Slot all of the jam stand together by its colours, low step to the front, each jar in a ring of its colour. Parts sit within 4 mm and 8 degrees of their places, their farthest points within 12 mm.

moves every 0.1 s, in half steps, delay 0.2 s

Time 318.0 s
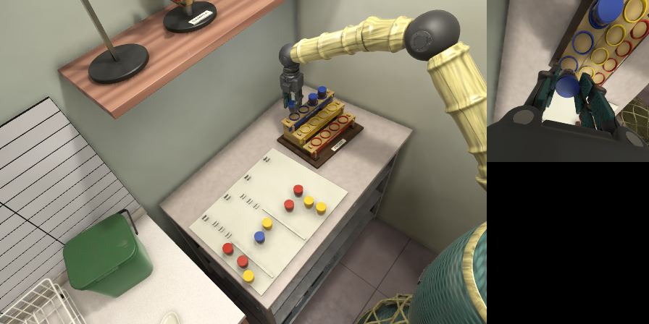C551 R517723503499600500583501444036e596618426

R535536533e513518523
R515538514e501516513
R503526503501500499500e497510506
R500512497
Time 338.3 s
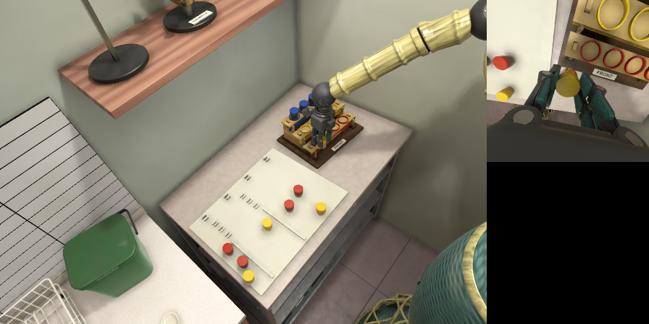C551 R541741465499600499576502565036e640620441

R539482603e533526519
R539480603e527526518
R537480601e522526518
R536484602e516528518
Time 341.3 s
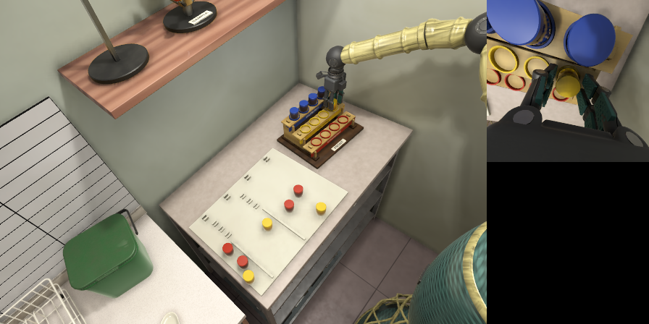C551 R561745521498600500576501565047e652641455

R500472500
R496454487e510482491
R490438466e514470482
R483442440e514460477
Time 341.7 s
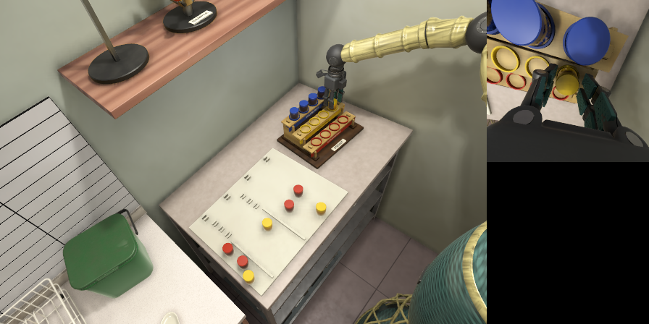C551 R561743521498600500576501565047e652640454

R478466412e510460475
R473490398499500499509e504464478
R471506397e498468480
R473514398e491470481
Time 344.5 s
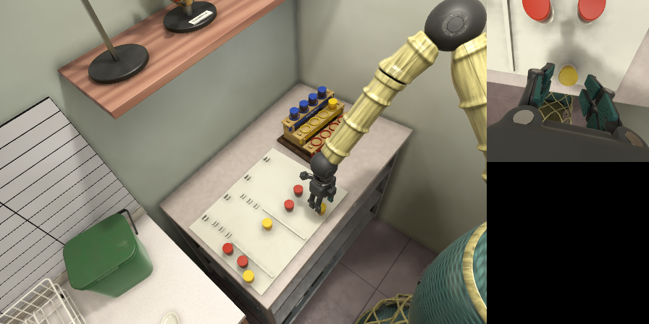C551 R531760400499600500576500565056e603608419

hold
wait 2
R500510500
R500520500
R500532500
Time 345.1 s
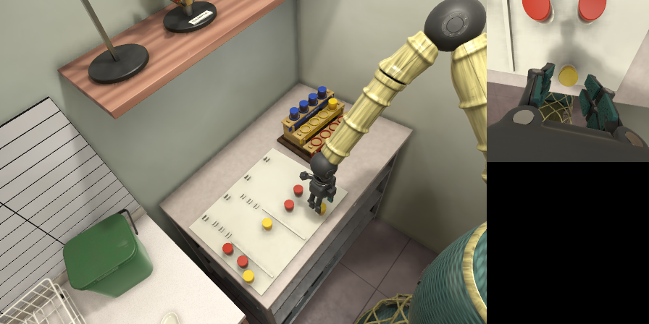C551 R531760400499600500576501565056e603608419

R500536500
R499532499e472516501
R501524499
R501512499
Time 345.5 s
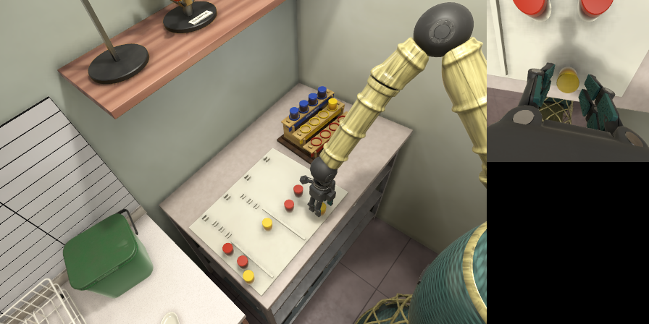C551 R531767400499600500576501565056e597610418

R500502500
hold
R500500500501500499477
hold
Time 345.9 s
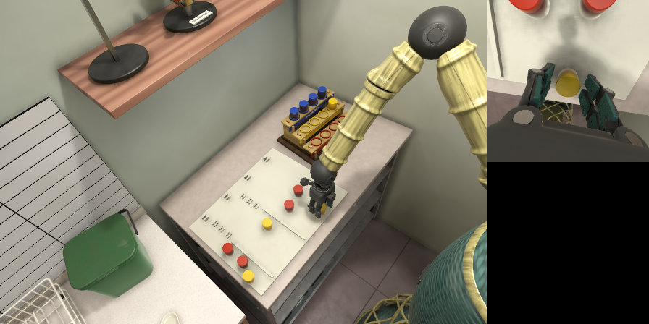C551 R531770400499600500576501565056e595612419

hold
hold
R500490500
R500476500500500500496
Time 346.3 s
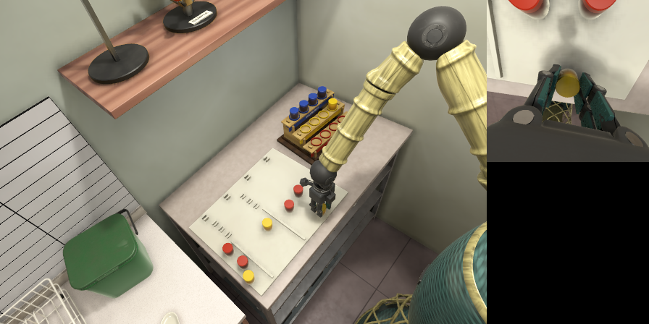C551 R531770400500600501576500565036e594611418

R503458516
R508446544e575494535
R512446570
R517456587
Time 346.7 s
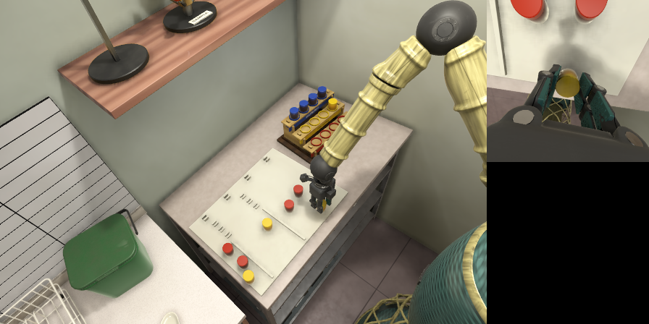C551 R531763403500600501576500565036e599609419

R518466594
R515470597e573520542
R516472599
R519474599
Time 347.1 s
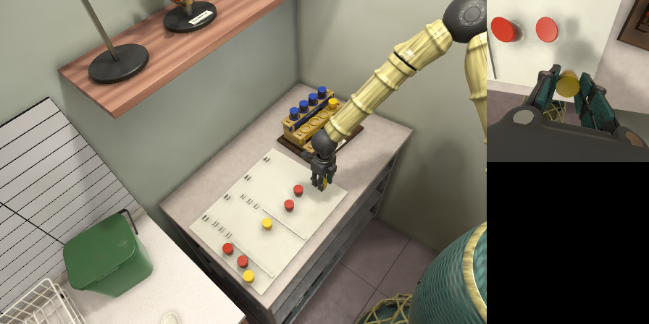C551 R534754422500600500576500565036e617610428

R518474597e554520530
R515474597
R516474599
R517474600e541522522
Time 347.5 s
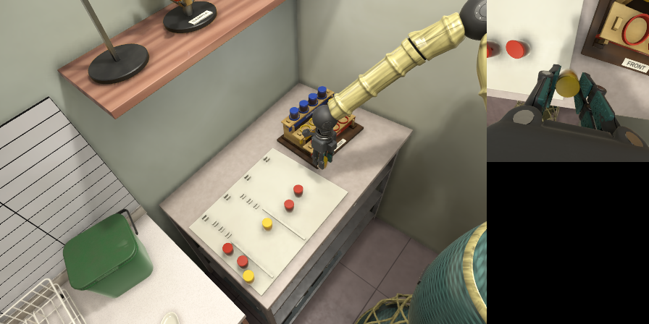C551 R538748444500600500576500565036e631615436

R516474599e540526523
R518474597
R518474597
R516472599e522524518
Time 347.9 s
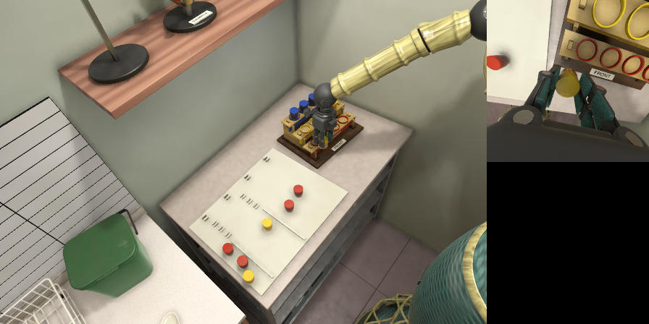C551 R542742466499600500576501565036e641621442

R515474597e517526519
R516474599e510524518
R516478599e505524517
R515484594e499526517
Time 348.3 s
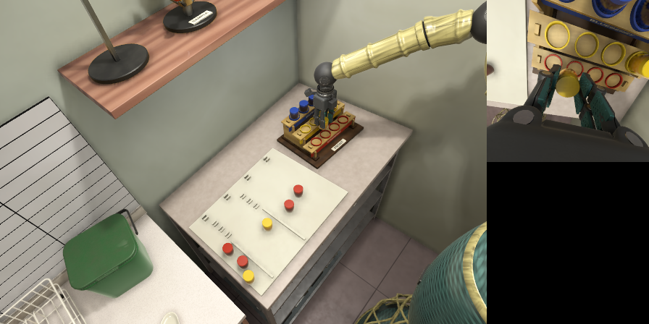C551 R546737488499600500576501565036e646626446

R513498580e493528517
R511516560
R507524537
R502524514
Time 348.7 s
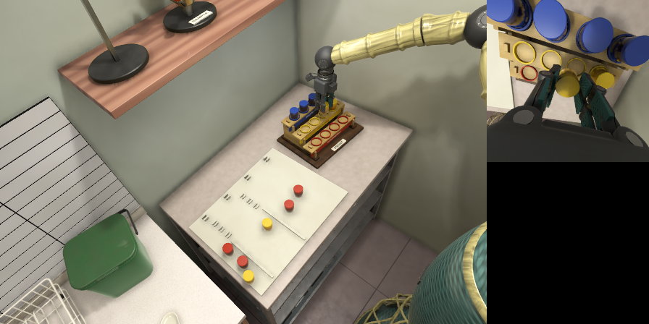C551 R549735507499600500576501565036e646633450

R500516500
R499508496
hold
R499502499
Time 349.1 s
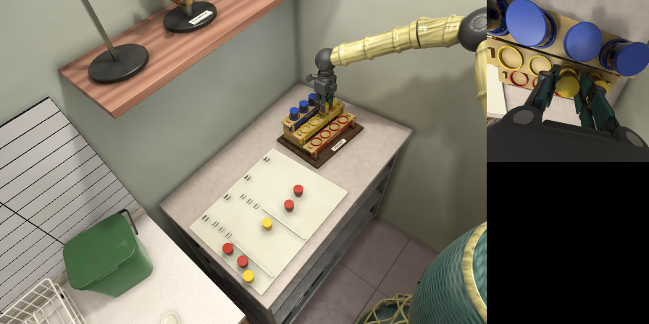C551 R550740511499600501576500565036e645636452

hold
hold
hold
R499502499
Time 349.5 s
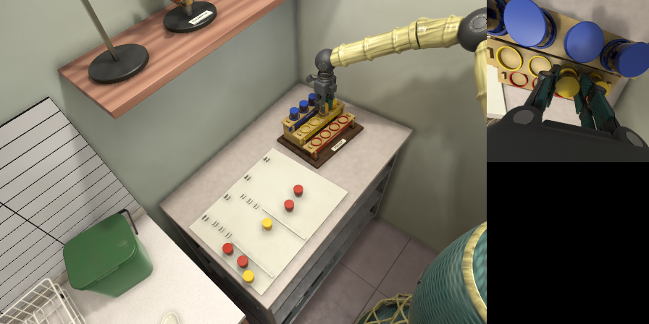C551 R549740511499600501576500565036e644636452

R499508499
R500514500
R500514500
R499514499
R500510497
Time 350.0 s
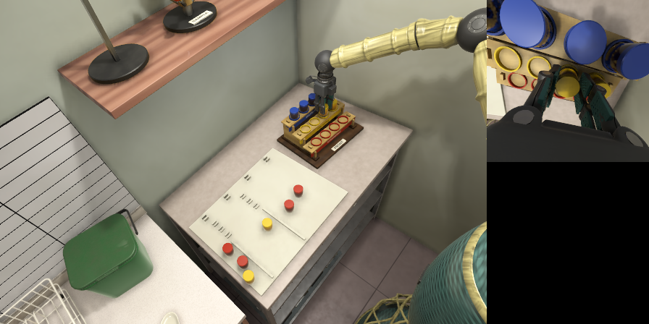C551 R549742511499600501576500565036e644637453

R500504497
hold
hold
R499500499499500499511
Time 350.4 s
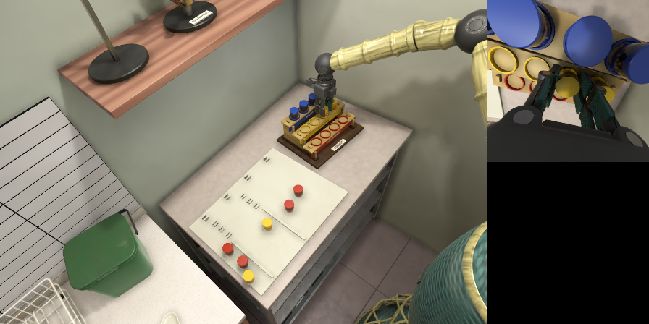C551 R549745511499600501576500565036e643638453

hold
hold
hold
R501488499
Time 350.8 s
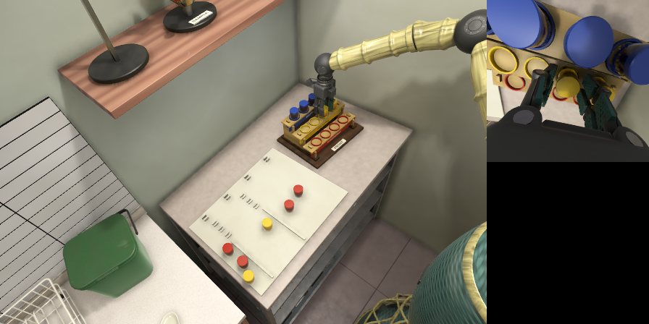C551 R549745511500600500576500565047e643638453

R500472500
R491456484e508482490
R475446458e504470483
R460456431e491464478
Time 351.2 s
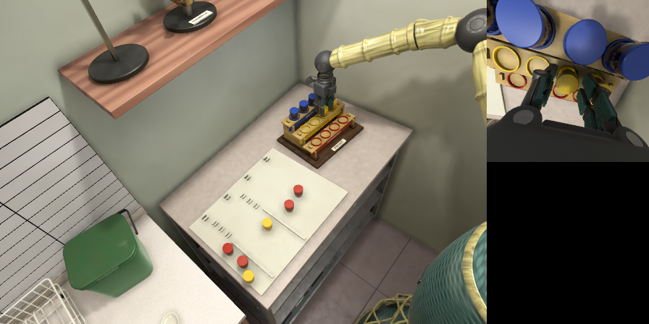C551 R549741511500600500576500565047e643637453

R448478412e477466478
R443498406500500500509e467470478
R444508405e461474478
R444510405e457476479
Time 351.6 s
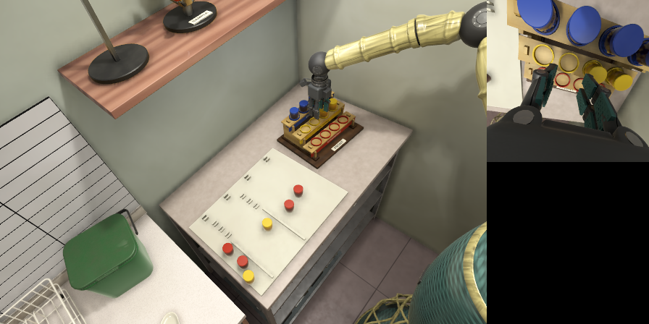C551 R540734495500600500576500565047e641630448

R444510402e454478479
R443508404e453480478
R443510404e450482478
R444510405e447482475
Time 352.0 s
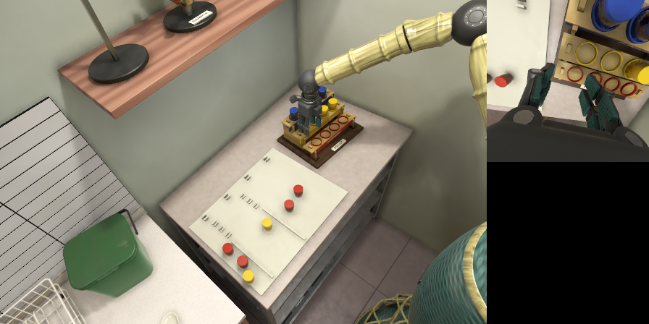C551 R528737474500600501576500565056e632624443

R445510407e443482473
R444510405e442484472
R444510405e441486470
R444510405e439490469
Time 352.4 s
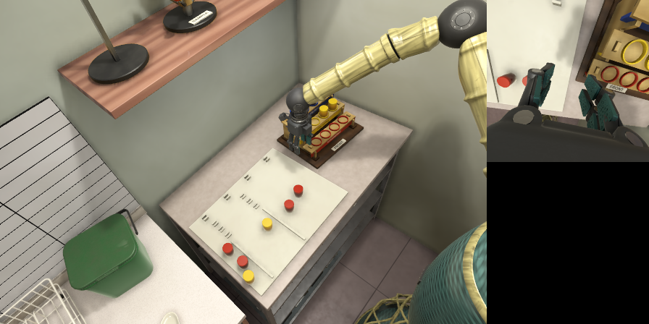C551 R516739453500600500576500565056e619620437

R444510405e439490466
R444510405e437492463
R444510405e437492460
R444510405e437494460
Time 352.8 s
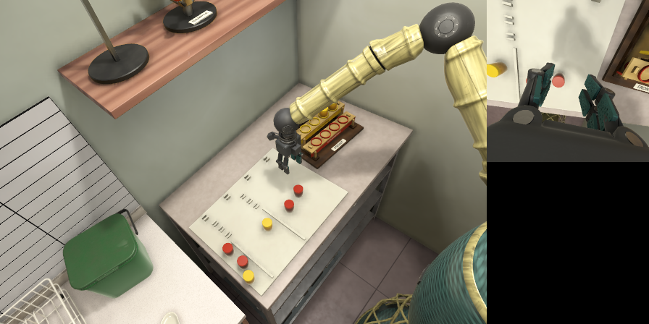C551 R504741432500600500576500565056e605617430

R445510407e438498459
R444512405e437502457
R445516407e436504456
R445524409e433508455
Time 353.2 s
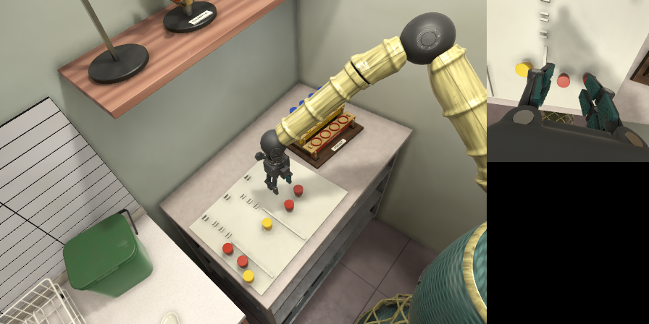C551 R492744411500600500576500565056e591616420

R449534414e433516455
R460544429e440522463
R473550452e452524476
R486546475
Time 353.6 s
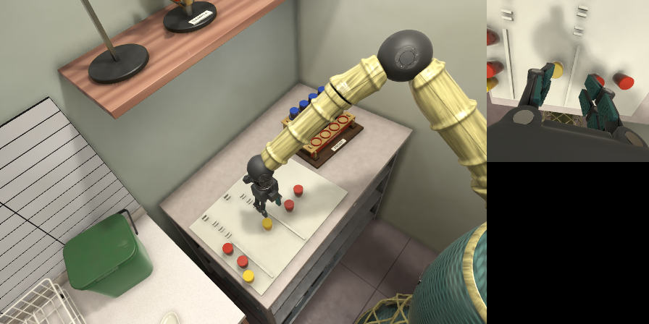C551 R480750392501600500576500565056e575618410

R495536491
R499522499
hold
R503502500
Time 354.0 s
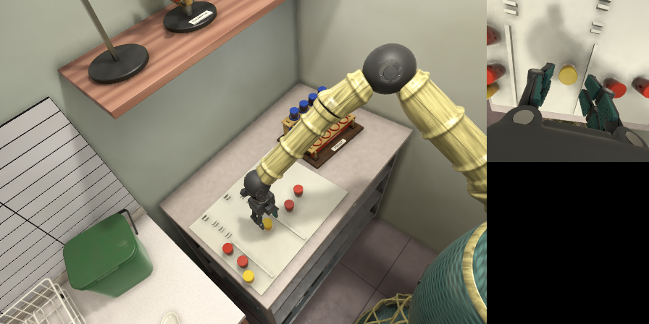C551 R477759387500600500576500565056e567623406

hold
R500500500
hold
hold
R500510500
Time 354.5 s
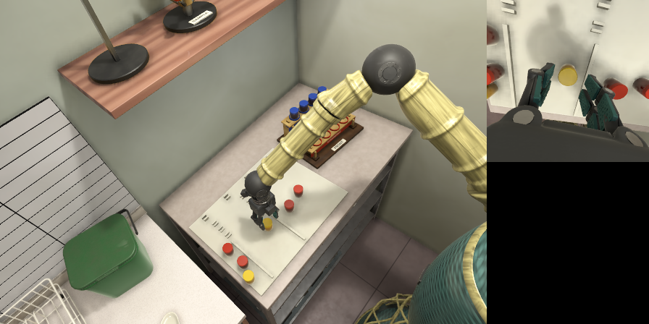C551 R478760387500600500576500565056e566623406

R500522500
R499532499
R499536499
R501532499e487518504
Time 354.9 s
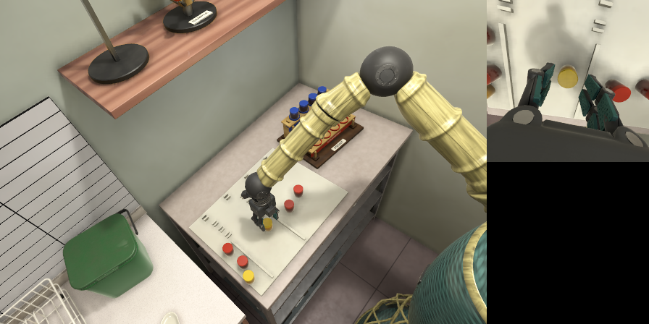C551 R477763387500600500576500565056e565624406

R501524499
R501514501
R500504500
hold
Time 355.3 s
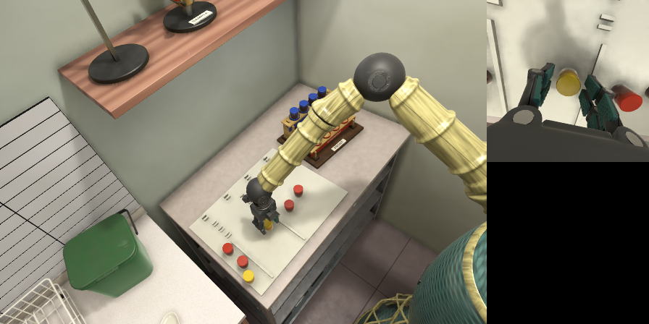C551 R478770387500600500576500565056e562628406

R500498500500500500477
hold
hold
hold
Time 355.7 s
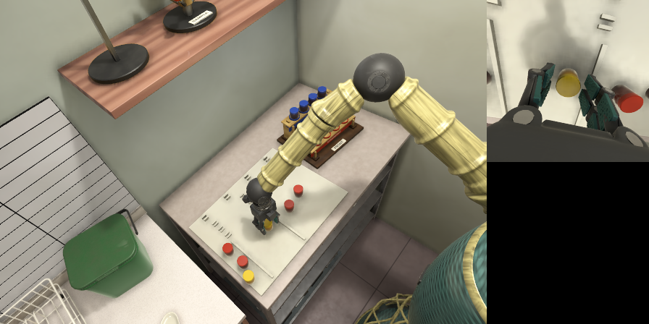C551 R478770387500600500576500565050e562628406

R501496499
R501482499
R501464504500500500496
R513444523
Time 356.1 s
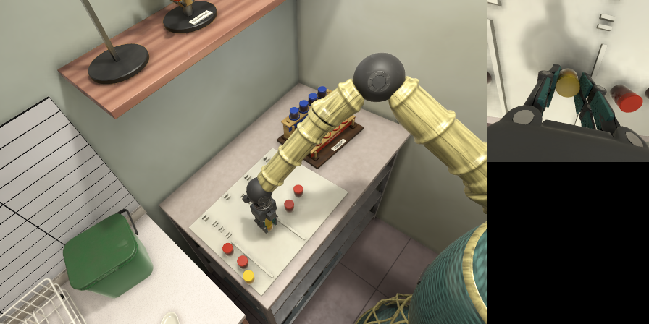C551 R478769387500600500576500565036e562628406

R526432547e561466531
R539436570e573472548
R545452583e572480550
R546466590500500500500e570486548
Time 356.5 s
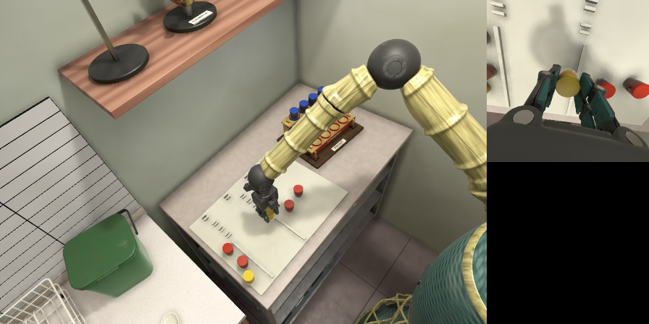C551 R481757394500600500576500565036e570622409

R548474592e568492546
R550476592e567496545
R552478593e566496543
R552480593e564500542
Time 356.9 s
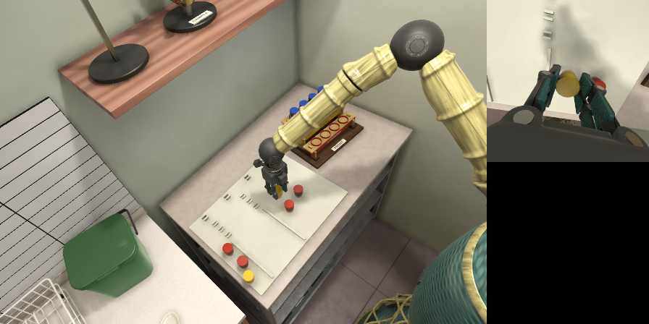C551 R492750414499600500576501565036e586619420

R549480593e563502537
R549478593e563504534
R549478590e564504532
R550480592e561508531
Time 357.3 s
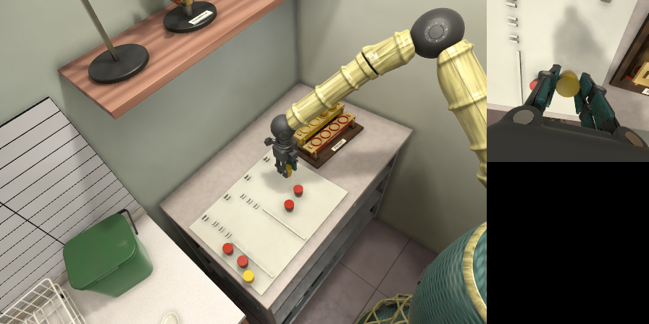C551 R503745435499600499576501565036e601619430

R550480592e559510530
R549478593e558512528
R550478592e555514526
R549478593e553514523
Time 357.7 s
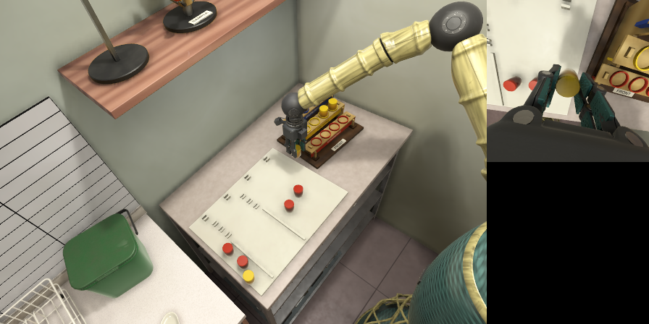C551 R514741456499600500576501565036e615621437

R550478592e550514522
R550478592e547516522
R549482590e543518521
R549488590e536522519
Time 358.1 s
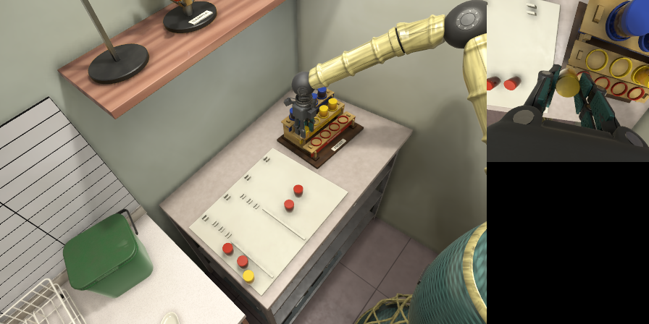C551 R525736477499600499576501565036e627625443

R546494587e530524519
R536510570e519524518
R526522547e509522516
R513526523
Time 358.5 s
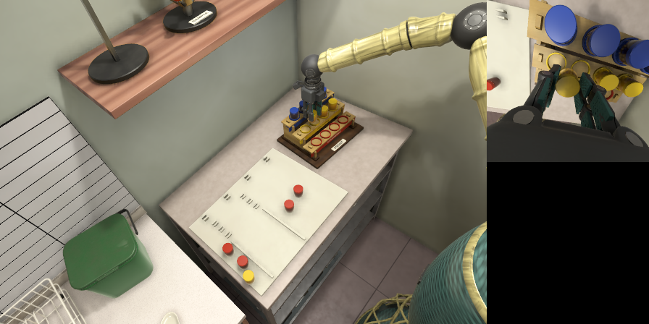C551 R535734496499600499576501565036e636630448

R503522506
R499514499
hold
R500500497
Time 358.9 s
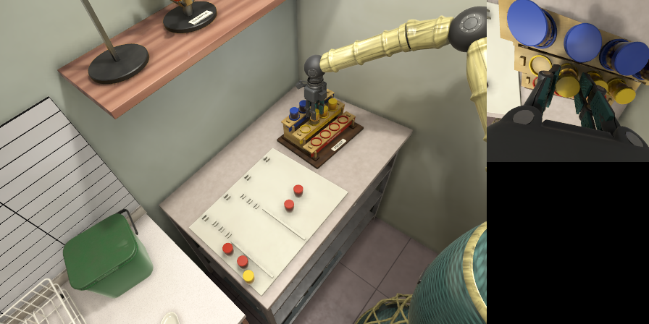C551 R538740501499600500576501565036e636633450

hold
hold
hold
R499504499
R500510500
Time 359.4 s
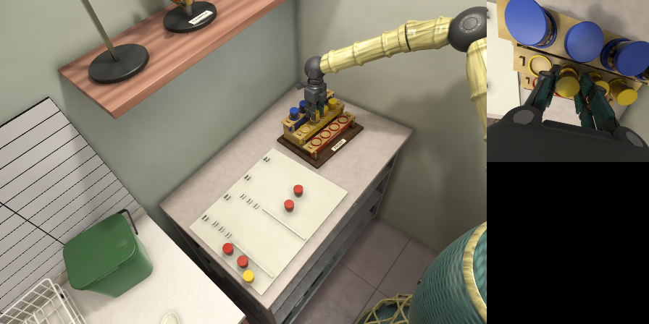C551 R538740501499600500576500565036e636634450

R500514500
R500516497
R500514497503500500500
R499512499
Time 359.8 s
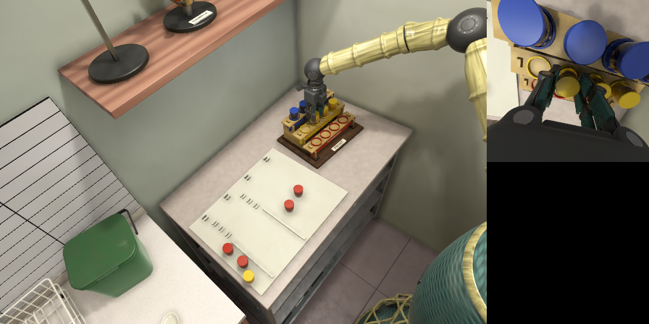C551 R538743501499600500576501565036e636634451

R499506499500500500500
hold
hold
R501500499500500500511
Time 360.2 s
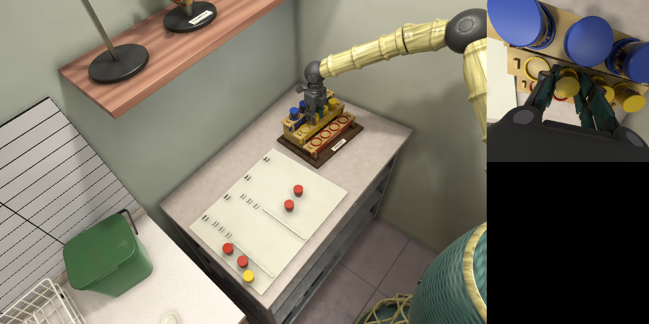C551 R538745501499600501576500565036e635635451

hold
hold
hold
R499488499
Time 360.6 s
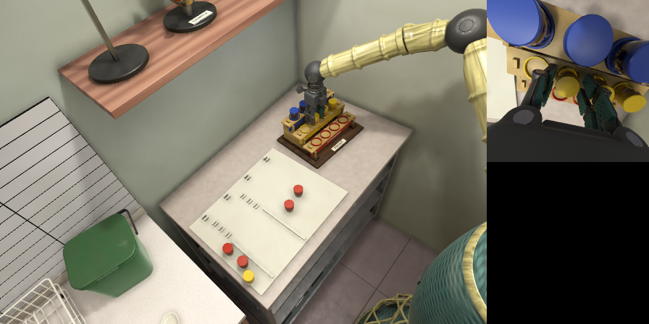C551 R538745501499600500576500565047e635635451

R499472499
R491456484e506482489
R478448455e502470482
R465456429e490464477
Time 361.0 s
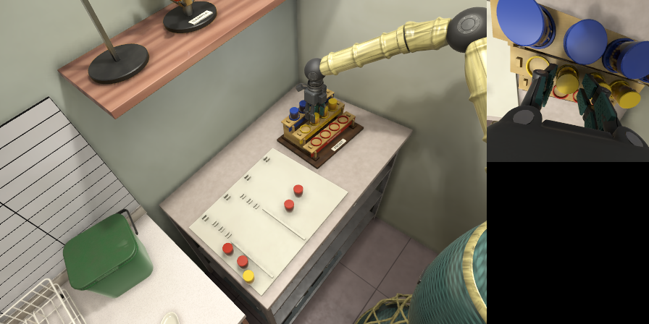C551 R538741501499600501576500565047e635634450

R457478410e476464473
R451498401500500500503e466470474
R451508401e460476477
R450510400e457478477
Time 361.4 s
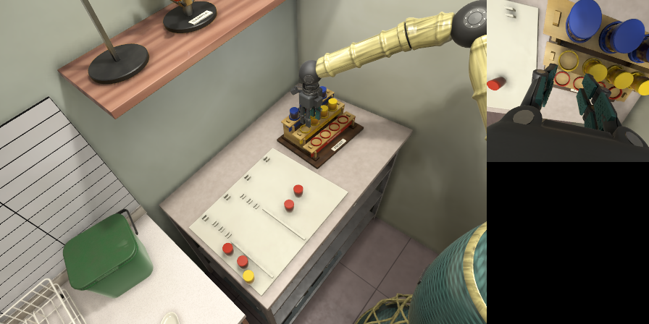C551 R530734484499600501576500565047e633627446

R450510400e453480475
R451510401e452480473
R451510401e450482472
R451510401e446484470
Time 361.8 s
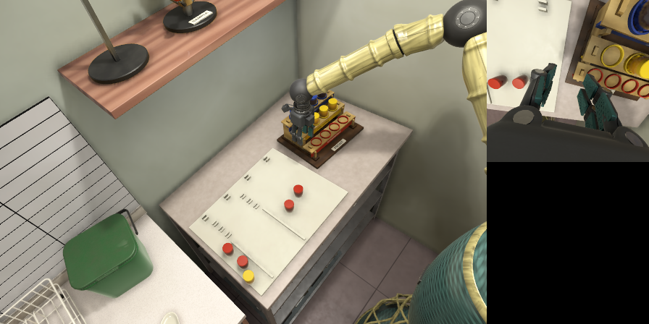C551 R520737463500600501576500565050e624621440

R451510401e445484469
R451510401e444486467
R453510400e441488464
R451510401e441490462
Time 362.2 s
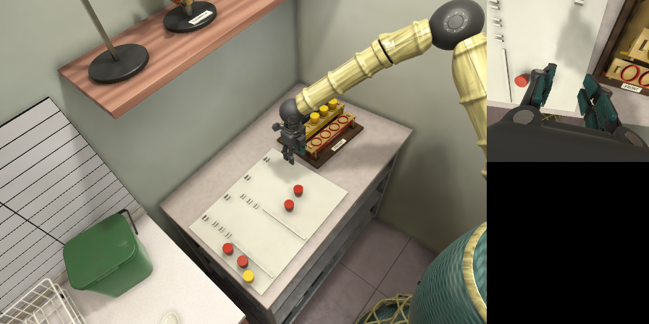C551 R509739441500600501576500565050e612617433

R451510401e440492460
R451510401e438494459
R453510403e439494456
R451510401e439498453
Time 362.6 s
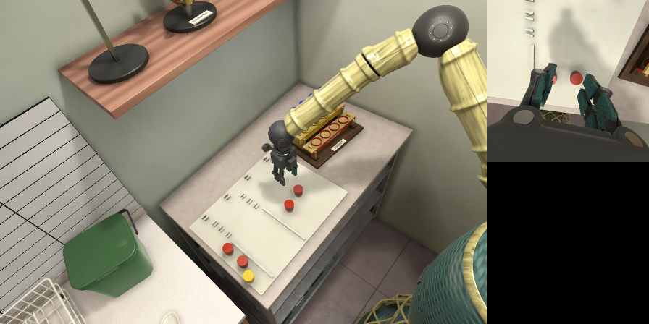C551 R499742419500600501576500565050e598614424

R451510401e439500453
R451510401
R451510401
R451512401e442508450
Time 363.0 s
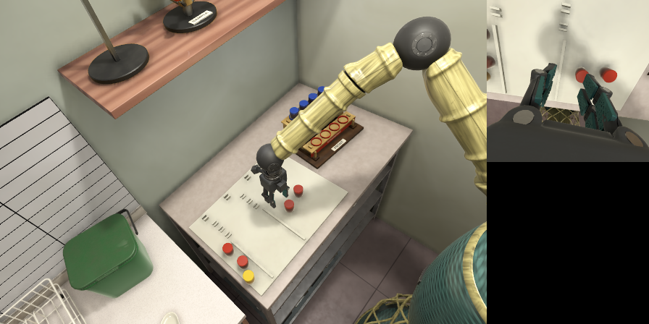C551 R488744397500600501576500565050e585613413

R451512401
R453512403
R451510401
R451510401e447518448
